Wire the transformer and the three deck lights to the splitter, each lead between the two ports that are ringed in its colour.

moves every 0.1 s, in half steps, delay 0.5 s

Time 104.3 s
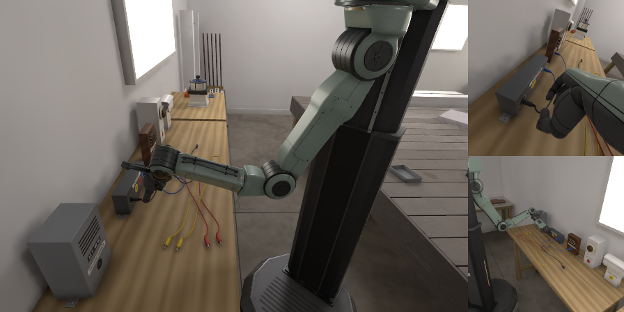C529 R426641429466594496490501599011t522535629i523578630m508553589r486549580e535608413

B500500494
B500500481
R501500502 B500500467
R501500504 B500500456
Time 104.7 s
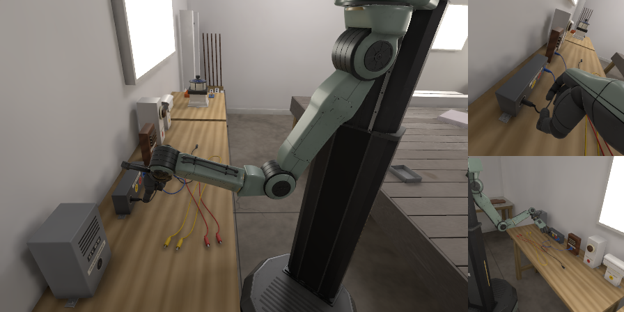C529 R426641429466594496490501599011t522535629i523578630m508553589r486549580e535608413

B500500448
R499500503500502500500 B500500445
B500500447
B500500453
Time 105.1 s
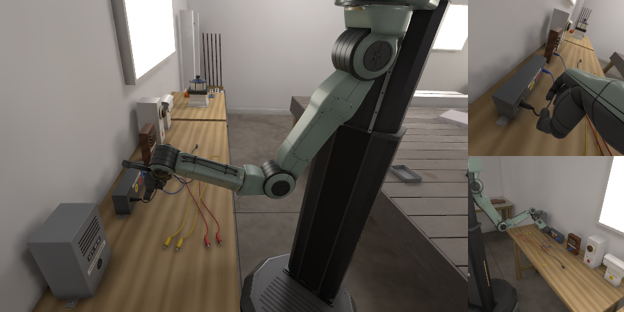C529 R426641437466594498495501600011t522535629i523578630m508553589r486549580e534608416

B500500463
R501500497 B500500476
B500500489
R499500496
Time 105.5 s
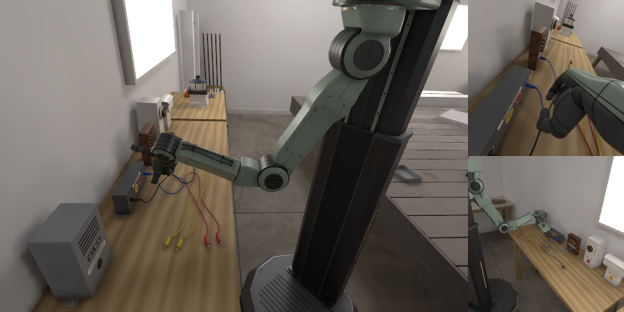C529 R428641462466594503510501600011t522535629i523578630m508553589r486549580e532608426

hold
hold
R500498500500498500500
hold
